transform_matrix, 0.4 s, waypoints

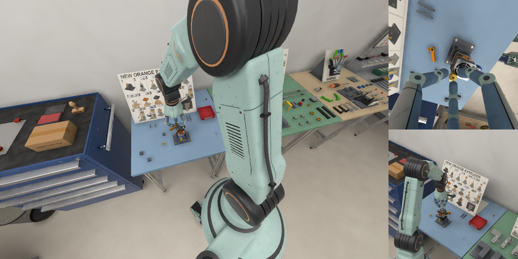R 416 -29 137, 0 0 -100, -85 52 0, 22, tips 0 -19 146, 16 9 146, -16 10 147. Base. Camera 28 164 678, 45 -36 -82, -63 -77 0
matrix: -0.519 -0.855 0.004 0.416 -0.855 0.519 -0.003 -0.029 0.001 -0.005 -1.000 0.137; gripper: 0.022; thumb: 0.000 -0.019 0.146; index: 0.016 0.009 0.146; middle: -0.016 0.010 0.147
base: 0.000 0.000 0.000

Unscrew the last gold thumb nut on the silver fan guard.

matrix: -0.990 -0.138 0.007 0.416 -0.139 0.990 -0.004 -0.030 -0.006 -0.005 -1.000 0.139; gripper: 0.023; thumb: 0.000 -0.020 0.146; index: 0.017 0.010 0.146; middle: -0.016 0.009 0.147
